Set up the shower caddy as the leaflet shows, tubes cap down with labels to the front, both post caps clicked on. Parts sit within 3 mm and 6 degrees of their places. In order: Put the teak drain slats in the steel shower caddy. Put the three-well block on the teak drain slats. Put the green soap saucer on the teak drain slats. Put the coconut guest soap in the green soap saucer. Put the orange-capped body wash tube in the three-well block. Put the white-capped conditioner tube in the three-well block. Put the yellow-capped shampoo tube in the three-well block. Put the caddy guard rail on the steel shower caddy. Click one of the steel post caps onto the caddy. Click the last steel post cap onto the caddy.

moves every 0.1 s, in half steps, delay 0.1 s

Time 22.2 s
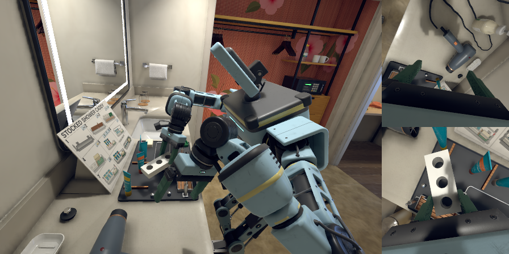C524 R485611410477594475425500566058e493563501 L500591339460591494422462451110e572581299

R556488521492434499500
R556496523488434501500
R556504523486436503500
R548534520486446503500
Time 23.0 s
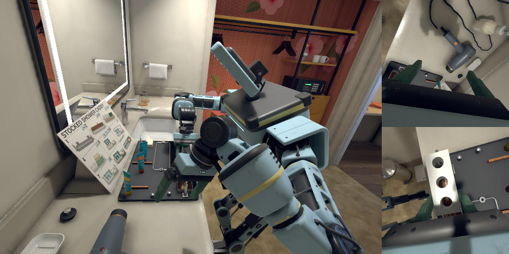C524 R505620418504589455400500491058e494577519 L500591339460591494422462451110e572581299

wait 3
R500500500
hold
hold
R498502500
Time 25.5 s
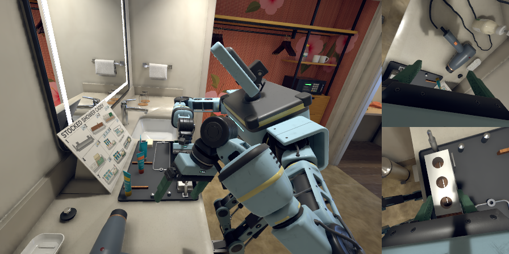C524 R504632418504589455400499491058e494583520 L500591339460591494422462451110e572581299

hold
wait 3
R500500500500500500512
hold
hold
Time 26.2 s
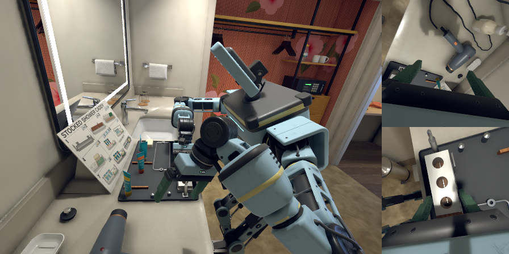C524 R504632418504589455400499491070e494583519 L500591339460591494422462451110e572581299

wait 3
R500492500
R500474500
R500470500
hold
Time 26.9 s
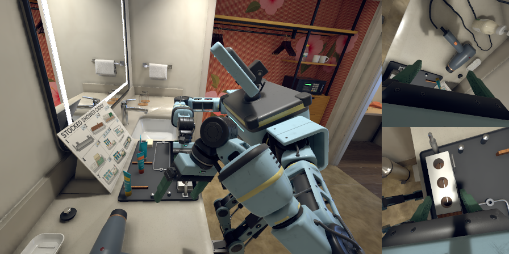C524 R504628418504589455400499491070e494581519 L500591339460591494422462451110e572581299

R500498500
hold
hold
R500474500500500500460
R499448506502502498460
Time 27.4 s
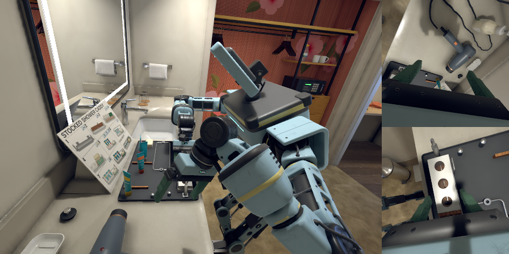C524 R504627418504589455400500491070e494580519 L500591339460591494422462451110e572581299

R497446532507518491465
R494458565515538485500
R494472581520546480500
R494486585520550480500e515470555
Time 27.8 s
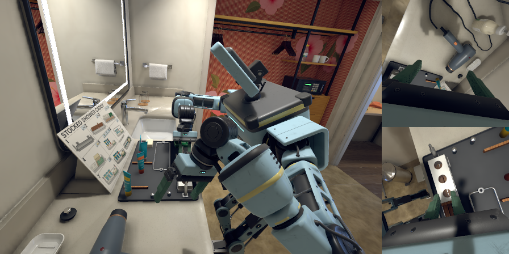C524 R504617425503591459400506505026e495574524 L500591339460591494422462451110e572581299

R492494587520552482500e519472554
R492496589523552484500
R492498589523552486500
R494502587521552488500
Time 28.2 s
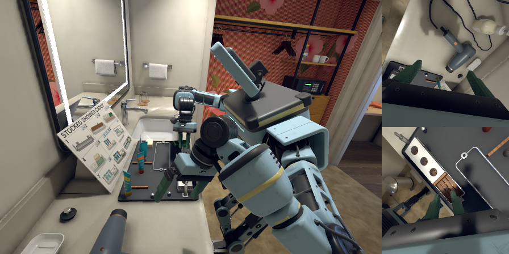C524 R502614444502596472411515544026e499568536 L500591339460591494422462451110e572581299

R492502585519552492500
R492502587519554492500
R492504587522554494500e531484549
R494510585522552496500
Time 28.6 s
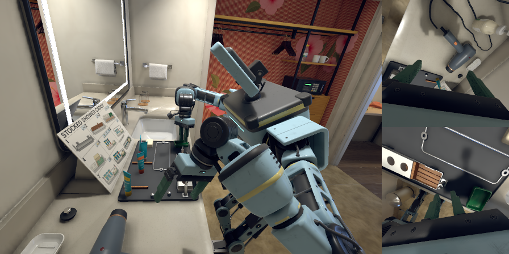C524 R501615466501599487442511581026e507565551 L500591339460591494422462451110e572581299

R493526579518550498500
R495540571516544498500
R496548543510526499500
R497546514
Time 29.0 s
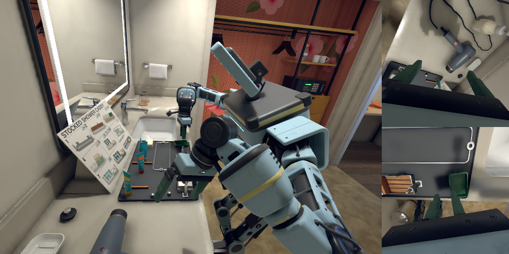C524 R500620481500600499471501596026e512567557 L500591339460591494422462451110e572581299

R500530500
hold
hold
R500500500
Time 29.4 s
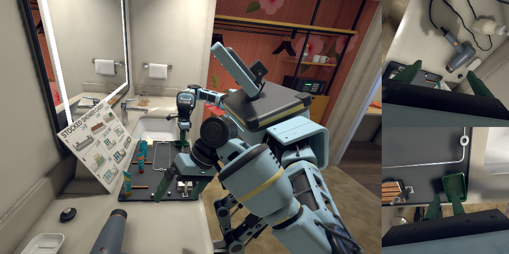C524 R499626482500600500474500597026e512570558 L500591339460591494422462451110e572581299

hold
hold
R502516500
R502532502500500502500
R502538502
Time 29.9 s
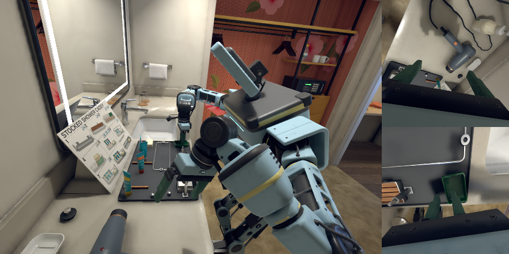C524 R500629482500600500474500597026e512570558 L500591339460591494422462451110e572581299

R502534502e500508498
R502524500
R500512500
R500506500
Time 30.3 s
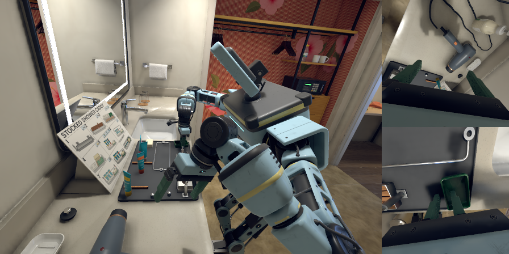C524 R500635483499600500474500597026e512573558 L500591339460591494422462451110e572581299

hold
hold
hold
R500500500500500500474
hold
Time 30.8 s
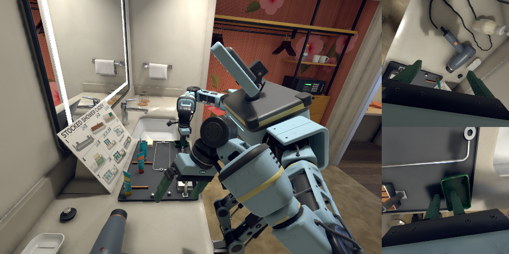C524 R500636483499600500474500597026e512573558 L500591339460591494422462451110e572581299

hold
hold
hold
hold
R486476497
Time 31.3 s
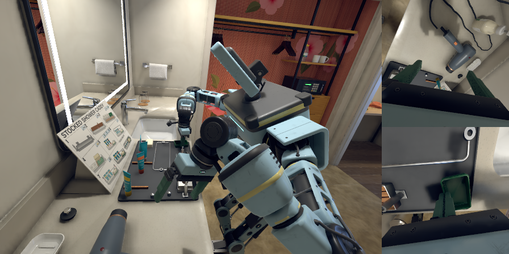C524 R500636483499600500474500597002e512573558 L500591339460591494422462451110e572581299

R473446495
R481416490500494500500
R496400484500486500500
R513414467502468500500e479454468
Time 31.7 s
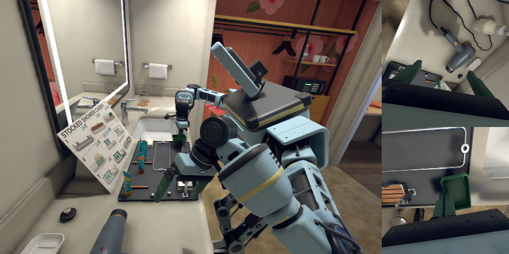C524 R496622481499600500471500596002e512569557 L499591339460591494422462451110e572581299

R525440447502448500500e470460455
R530462439500438500500
R530476437500436500500
R528488437500436498500
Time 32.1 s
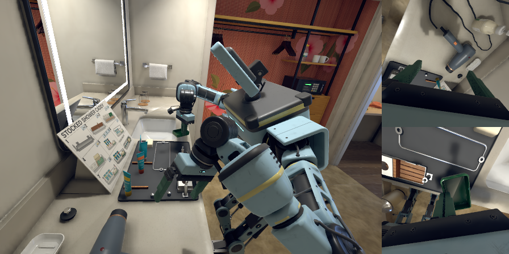C524 R502610470499600501437499578002e506560548 L500591339460591494422462451110e572581299

R522490434500436498500
R520496434500434500500
R518500434500434500500
R516506434498436500500e479498432
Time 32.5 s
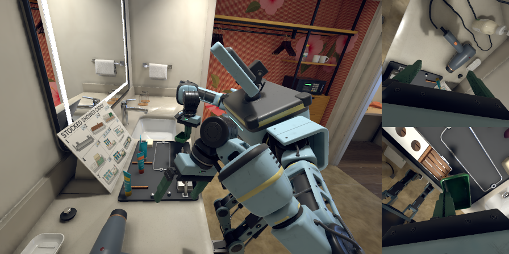C524 R507608456499600501407499538002e498560533 L500591339460591494422462451110e572581299

R514516436498438500500
R513544449500450500500
R511570463500462500500
R504570482498480500500
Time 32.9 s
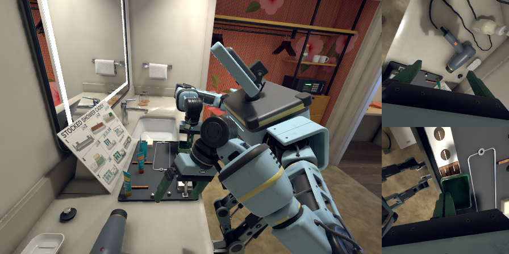C524 R510615443500600501400500496002e494562519 L500591339460591494422462451110e572581299

R502556496
R500532502500500500500
hold
hold
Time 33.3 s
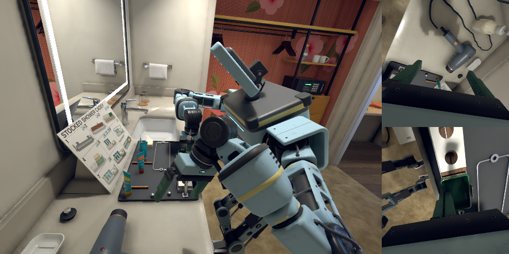C524 R510625442500600501400500491002e493570516 L500591339460591494422462451110e572581299

hold
R500500500
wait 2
R498502500
R494504501498500500500
R494506501
R498510500
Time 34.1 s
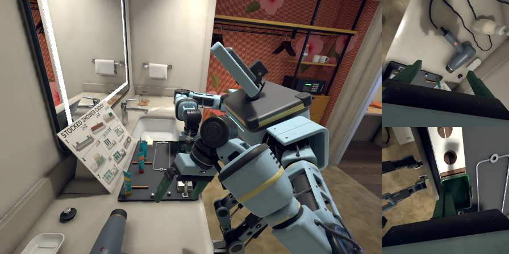C524 R509626442500600500400500491002e493570517 L500591339460591494422462451110e572581299

R500510500
R500510500
R500510500
R500512500
